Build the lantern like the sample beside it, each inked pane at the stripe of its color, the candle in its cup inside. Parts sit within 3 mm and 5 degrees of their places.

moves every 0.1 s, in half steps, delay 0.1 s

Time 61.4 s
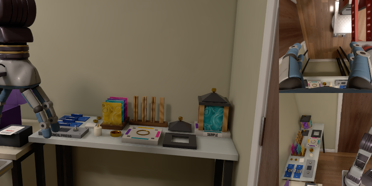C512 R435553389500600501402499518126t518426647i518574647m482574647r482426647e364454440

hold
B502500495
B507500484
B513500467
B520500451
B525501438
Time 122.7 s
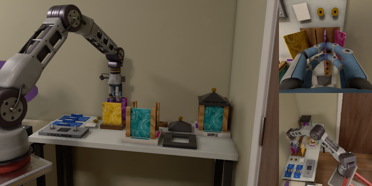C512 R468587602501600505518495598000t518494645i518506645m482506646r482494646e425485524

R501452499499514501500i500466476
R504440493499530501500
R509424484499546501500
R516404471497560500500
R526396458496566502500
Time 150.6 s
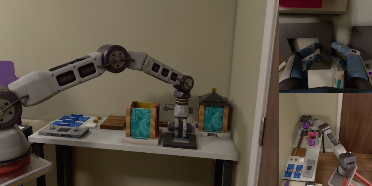C512 R551617553499600500518500598031t518477647i518524647m482524647r482477647e474523508

Rt500518492i500469487m500473488r500527488
Rt500528487i500460479m500462480r500540479
Ri500462480r500539480
R500498500
R500484500i500462480r500537481
R500464500
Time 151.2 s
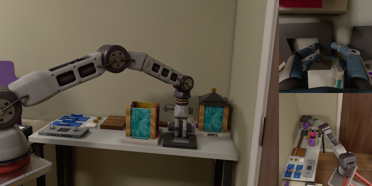C512 R551617553499600500518500598027t518478646i518521646m482521646r482478646e474523508

R500432500
R500408497500502500500i500465481r500536481
R501386496t500506497i500474485m500473485r500541478
R498380493t500500501i500482490m500481491r500539481
R497396492t500498502i500486493m500486493r500535484
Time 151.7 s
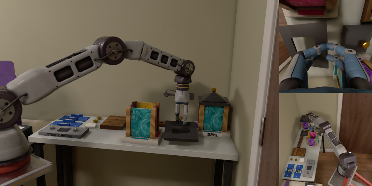C512 R551596552499600500519500598000t518497638i518508642m482509642r482473648e471516506

R498442493t500497503i500488495m500488495r500532486
R500486497t500496502i500491496m500491496r500529488
R500502500t500495503i500493497m500493498r500526490
Rt500488506i500510505m500508505r500510498
Ri500512505m500510505r500512497
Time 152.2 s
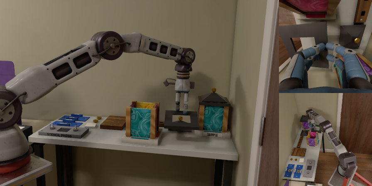C512 R551586551499600500519500598001t518491642i518509643m482511643r482474648e469511504

Ri500512504m500509504r500511497
Ri500504501m500503501r500502500
Ri500499500m500499500r500498501
Rm500498499
Ri500498499
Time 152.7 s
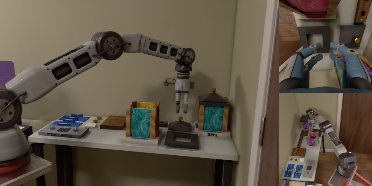C512 R551586551499600500519500598021t518482646i518519647m482519647r482484646e469511504

hold
hold
R498496493t500498500i500502500m500502500r500497500
R497494480t500494500i500506500m500506500r500494500
R493512461t500491500i500509500m500509500r500491500
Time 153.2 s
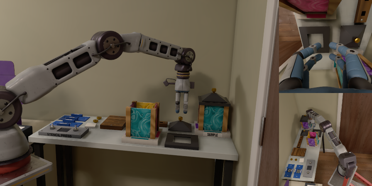C512 R550585550499600500519500598021t518481646i518518646m482519647r482481647e469511504

R491540442t500491500i500510500m500510500r500490500
R491570428
R492584421
R493586417
R496574419
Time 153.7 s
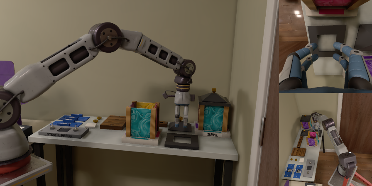C512 R548600534499600500519500598042t518471646i518529647m482529647r482471647e468504497

R498560441
R499548466500502500500
R498526487
hold
hold
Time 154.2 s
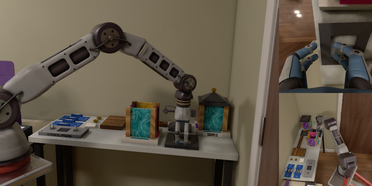C512 R548612523499600500520500598042t518471646i518529647m482530647r482470647e471504492

hold
R501512501
R501526501t500501500i500498500m500498500r500502500
R501534501t500505500i500495500m500495500r500505500
R500528500t500508500i500492500m500491500r500509500
R500518500t500510500i500490500m500490500r500510500
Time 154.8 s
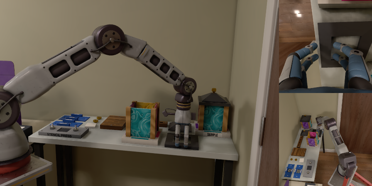C512 R548616523499600500520500598039t518473646i518528647m482528647r482472647e472506492

Rt500506498i500490497m500490497r500510497
Rt500515493i500476490m500476490r500523490
Rt501525488i500463481m500463481r500535481
R500502500t501526488i500463481m500463481r500537481
hold
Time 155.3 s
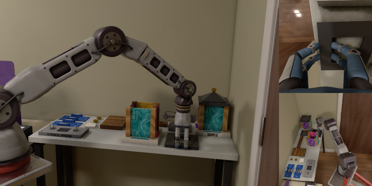C512 R548618523499600500520500598027t518478646i518522646m482522646r482478646e473507492

hold
R500482500
R500460500
R500426500
R497402500
R493382499
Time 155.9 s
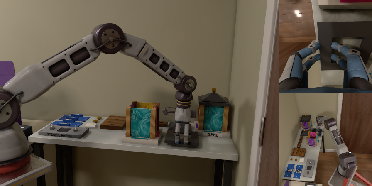C512 R548611523499600500520500598027t519479645i518522646m482522646r482478646e471504492

R490378499
R483376498500498500500
R476380499500494500500
R463400507500478500500
R455428518500460500500
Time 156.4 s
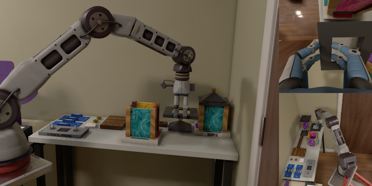C512 R544580523500600500518500598027t519479645i518522646m482522646r482478646e461490488

R451460528500444500500
R453486532500436500500
R456506535499430501500
R459510538500430500500
R463510539501430501500
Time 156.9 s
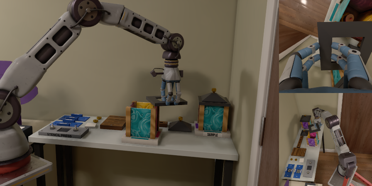C512 R533571530500600500471500596027t519479645i518522646m482522646r482478646e451481490

R462508541501430501500
R463504542500430500500
R464498543500430500500
R470496546500430500500
R473498543501432501500
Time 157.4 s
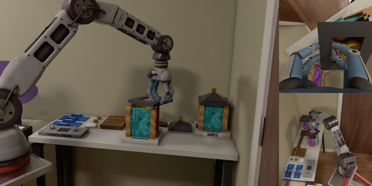C512 R524572540500600500421500561027t519479645i518522646m482522646r482478646e447479494

R480506533501444501500
R488514519501458501500
R496514510500476500500
hold
Rt499524489i501463481m501463481r501536482
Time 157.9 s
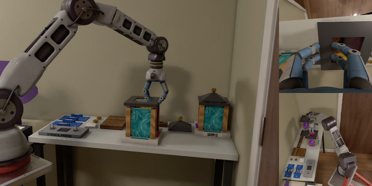C512 R519574547499600500402499521027t519479645i518522646m482522646r482478646e445480497

hold
hold
R499504499
R499508499
R499512499
R501514499
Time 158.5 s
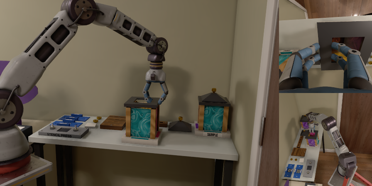C512 R519575547499600500402499521027t518479645i518522646m482522646r482478646e445480497

R501516499
R500514500
R499508501
hold
hold
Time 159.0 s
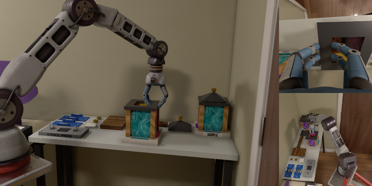C512 R519578547499600500402499521027t518478645i518522646m482522646r482478646e446481498

R500500500
hold
Rt500513496i501480493m501480493r501520493
Rt500499500i500499500m500499500r500501500
R500498500i500501500m500501500r500499500
hold
Rt500500499
